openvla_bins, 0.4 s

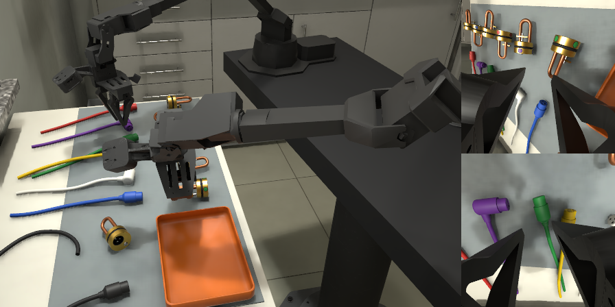R -252 -78 1015, 6 85 53, 58 40 -71, 34. L -94 26 829, -6 28 96, 14 95 -27, 32. Camera 566, 1 -83 -56

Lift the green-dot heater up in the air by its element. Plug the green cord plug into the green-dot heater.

132 150 137 132 124 131 131 127 149 149 128 125 134 124
